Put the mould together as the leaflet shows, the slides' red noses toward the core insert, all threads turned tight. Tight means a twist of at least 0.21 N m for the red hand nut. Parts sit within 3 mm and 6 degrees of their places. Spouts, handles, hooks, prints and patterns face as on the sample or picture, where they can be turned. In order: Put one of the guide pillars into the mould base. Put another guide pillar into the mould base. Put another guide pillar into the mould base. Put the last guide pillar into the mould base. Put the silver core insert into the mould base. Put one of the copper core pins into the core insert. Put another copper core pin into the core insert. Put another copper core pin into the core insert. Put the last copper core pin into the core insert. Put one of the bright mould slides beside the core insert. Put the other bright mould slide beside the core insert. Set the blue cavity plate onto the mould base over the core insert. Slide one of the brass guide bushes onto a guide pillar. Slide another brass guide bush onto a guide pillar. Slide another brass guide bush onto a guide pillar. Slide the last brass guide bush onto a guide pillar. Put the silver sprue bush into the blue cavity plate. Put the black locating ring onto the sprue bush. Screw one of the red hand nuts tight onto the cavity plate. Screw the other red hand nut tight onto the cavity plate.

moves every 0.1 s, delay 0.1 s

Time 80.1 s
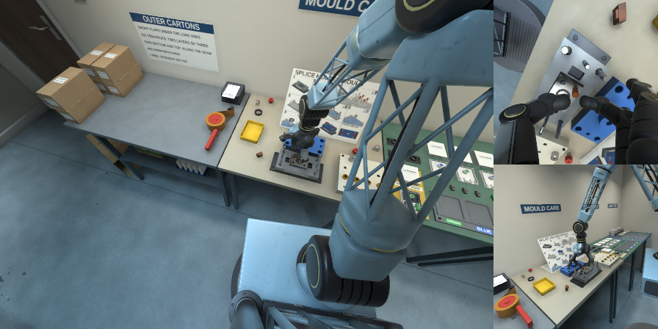C559 R560683374501600499478501598016t500479657i530604671m500518660r470606671e562515314

Rt500503501i500517488m500498500r500515488
R500501500501500501500t500506500m500495500
R500502499502500501500
R500502499502500501500m500495500
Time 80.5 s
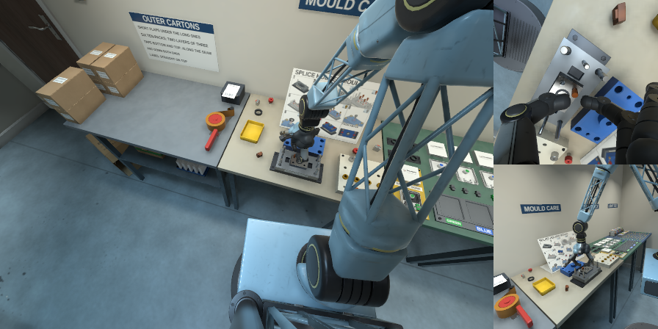C559 R560683374500600500478500598011t500482658i530625657m500516660r470623658e562515314

Rt500503500m500495500
R500502500t500503500m500495500
R500503500t500503500m500495500
R500507500t500504500m500495500
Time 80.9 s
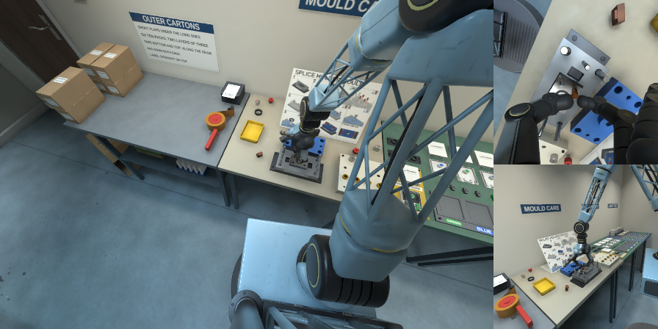C559 R560684374500600502478498598001t500486658i530624657m500510660r470624657e563515315

R500511500t500504500
R500512499t500504500
R500512499t500499500m500499500
R501513500t500506496i500498501m500488493r500497503
